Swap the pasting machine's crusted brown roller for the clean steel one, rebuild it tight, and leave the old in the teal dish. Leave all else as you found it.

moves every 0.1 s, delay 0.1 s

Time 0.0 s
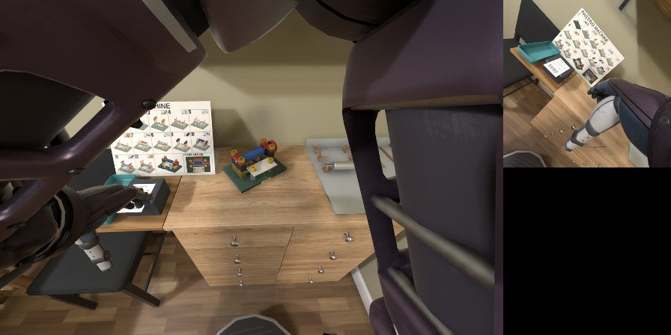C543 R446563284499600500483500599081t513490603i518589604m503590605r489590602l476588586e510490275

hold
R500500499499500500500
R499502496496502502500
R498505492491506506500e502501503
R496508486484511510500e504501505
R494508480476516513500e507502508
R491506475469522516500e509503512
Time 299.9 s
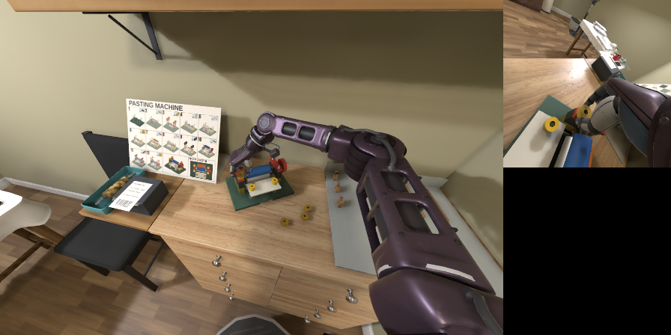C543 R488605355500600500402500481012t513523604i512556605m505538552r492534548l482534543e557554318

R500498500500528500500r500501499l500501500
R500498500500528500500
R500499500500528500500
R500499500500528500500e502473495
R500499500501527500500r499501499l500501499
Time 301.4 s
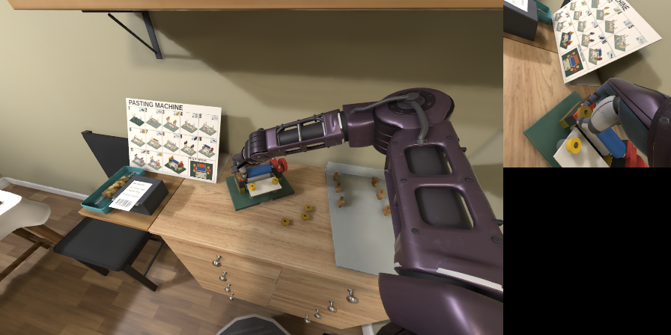C543 R487604354499600499442500581011t512524604i512556605m505538552r491536547l481535542e559534314

hold
hold
R500499498500508499500
R501499499500515499500
R501499499501520499500
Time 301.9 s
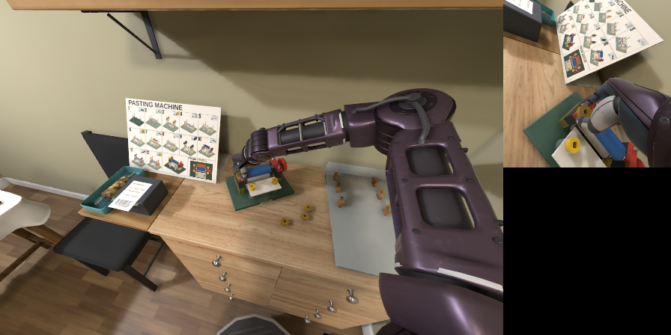C543 R487604354499600499445500584010t512524604i512557605m505538552r491536547l481535542e559534313

R501499499501519499500e489496502
R501499499500513499500
R501499499500506499500t506514496
hold
hold
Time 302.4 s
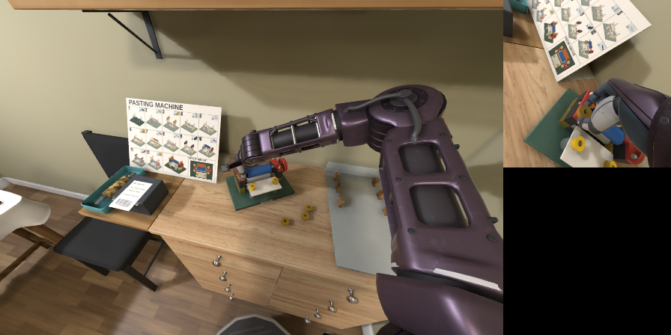C543 R487604355500600500464500593010t510524604i513556605m505538552r491536547l481535542e556533314

hold
R501500498500508499500
R501500498500515499500
R500500498500513499500
hold
R501499498t508515496
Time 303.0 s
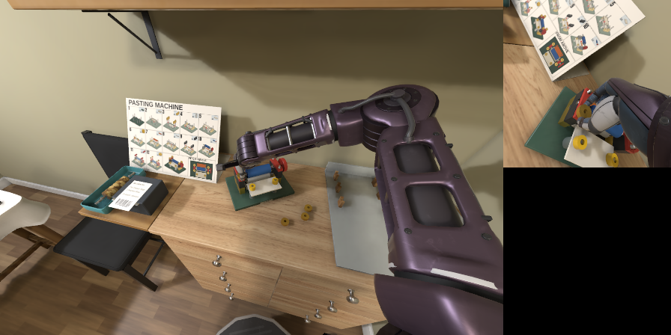C543 R488604355500600500476500597010t510524604i513557605m505538552r491536547l481535542e554533315

hold
hold
R499499498500500500500
hold
hold
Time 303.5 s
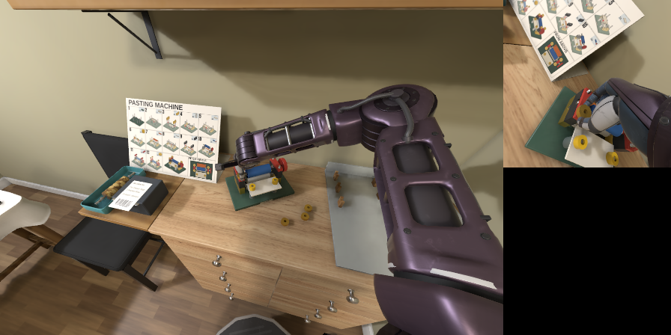C543 R487604355500600500477500597010t510525604i513557605m505538552r491536547l481535542e553533315

hold
R499499498500500500500t509515495
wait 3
Rt506511497i501488496
Rt502503499i500496499
Rt500499500i500501500
Rt500497500i500503500
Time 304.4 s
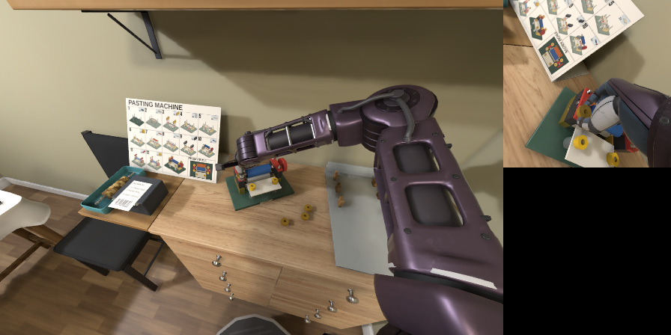C543 R487604355499600500476500597011t511524604i513557605m505538552r491536547l481535542e553533315

Rt500494500i500505500
Rt501494501i500505500m500499504r500500501l500499501
Rt502495501i500502500m500499505r500498505l501498504
Rm500500505r500499504l501497504
Rt501499500m500500505r500499506l501499505
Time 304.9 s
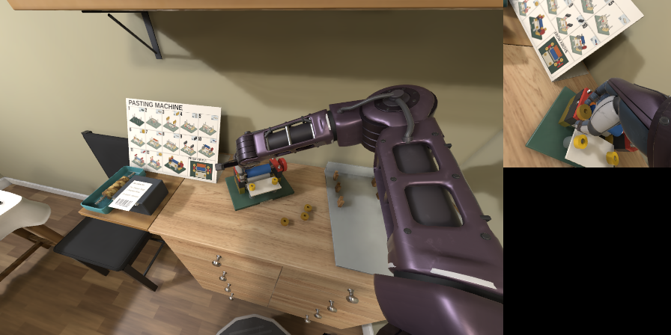C543 R487604355499600500476500597020t511517605i513563605m505537556r491535548l482534544e553533315

Rm500500505
Rr500500504
Rr500500502l500500502
hold
hold
R500497499
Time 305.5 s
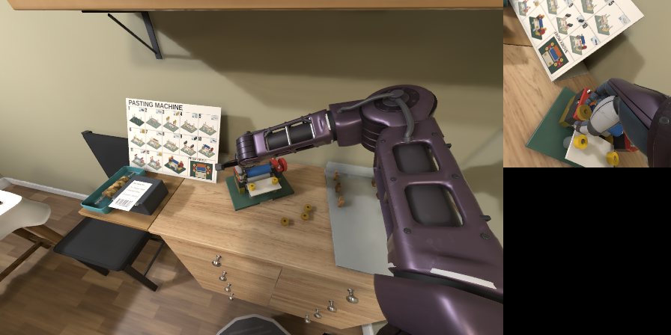C543 R487604355499600500476500597021t512516605i513563605m505537562r491534555l482533550e553533315

R500493499500501499500t500499500i500501500
R503488496500499499500t500497500i500503500
R507484492500495499500i500502500
R514486487500490500500
R522491482500486500500
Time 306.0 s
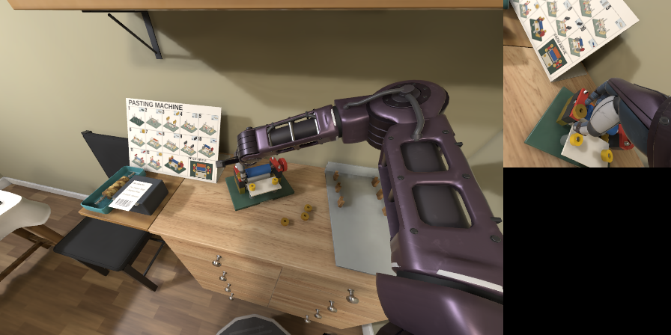C543 R489600353500600500474500597024t512514605i513565605m505537562r491534555l482533550e556531314

R526497478500483500500
R527499476500482500500e539499481
R527500477500482500500e538501479
R526499477500482500500e540509478
R527499477500481500500e540515476
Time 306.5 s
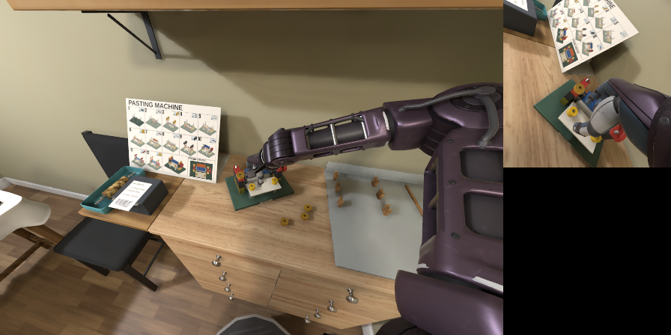C543 R501598344500600500449500586025t512513605i513565605m505537562r491534555l482533550e574530306

R527499477500481500500e539519474
R527501478499481499500e536519473
R525502478499482499500e532517473
R523505480500482499500
R520509483500482500500
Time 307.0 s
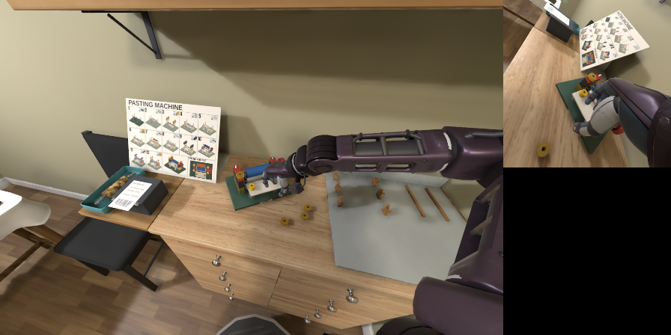C543 R515598333500600500424500565025t512513605i513565605m505537562r491534555l482533550e592538293

R517515486500485500500e517519482
R514521488500490500500
R511529490
R507535493
R503535496e501518501
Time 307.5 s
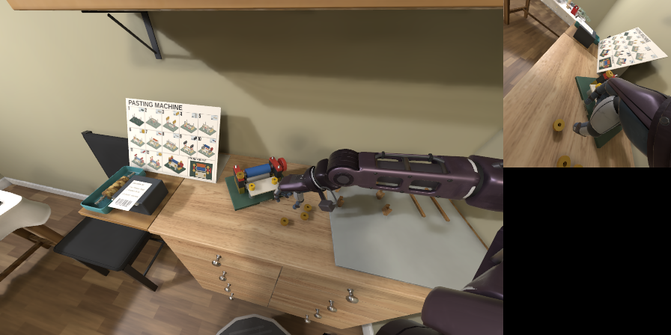C543 R523607326500600500412500547025t512513605i513565605m505537562r491534555l482533550e600546285

R500530499
R499522500
R499515499
R499508499
hold
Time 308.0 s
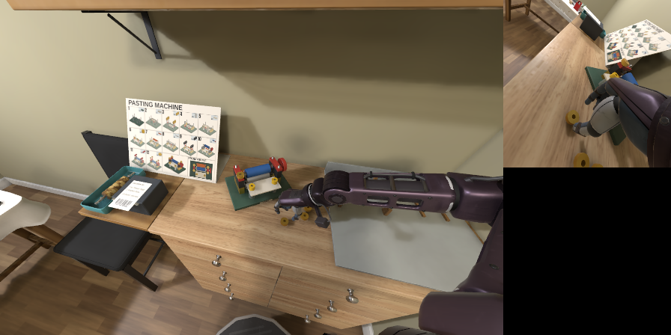C543 R524620325500600500412500547025t512513605i513565605m505537562r491534555l482533550e600553286

hold
hold
hold
hold
R499499500
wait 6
R499505499
R500510498
R500514498
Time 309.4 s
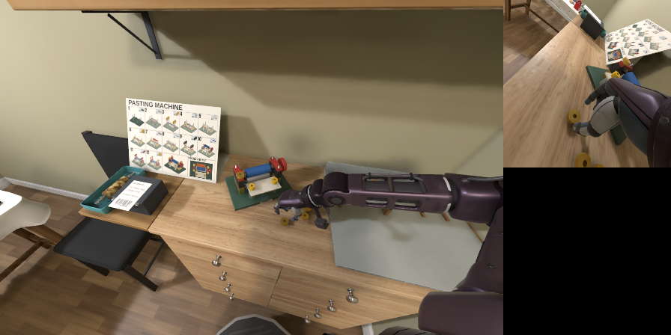C543 R524621325500600500412500547025t512513605i513565605m505537562r491534555l482533550e600553287

R500515498
R499514499
R499510499
R499505499
R499502499
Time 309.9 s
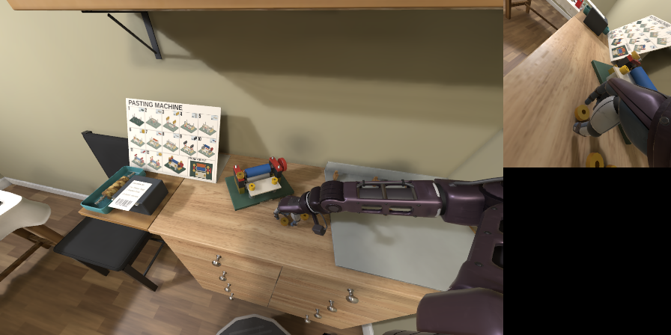C543 R525628325500600500412500547025t512513605i513565605m505537562r491534555l482533550e599556288

R499500500500499500500
Rt501507500i500494500
Rt501503500i500496500
Rt501510499i501491499m500500499r500500499l500500499
Rt500505500i500494500m500500501r501500500l501500500
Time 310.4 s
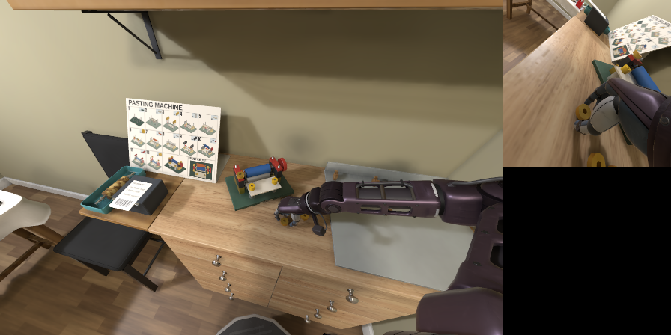C543 R525629325500600500412500547019t513517605i513561605m505537562r491534555l482533550e599556288

Rm500500501
Rt500499500i500499500
Rt500508498i501492498m500500499r499500499l500500499
Rt501516495i502485495m500500497r499500497l500500498
Rt502520494i503481493
